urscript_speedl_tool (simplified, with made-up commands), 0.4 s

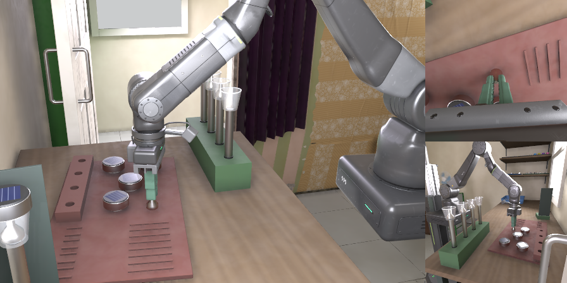R -125 480 843, 0 100 0, -6 0 -100, 8. Camera 527, 1 39 92, 100 -1 0

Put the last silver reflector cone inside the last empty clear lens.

speedl(in_tool([-0.001, 0.001, -0.030, 0.00, 0.00, 0.00]), a=5)
rq_move(254)
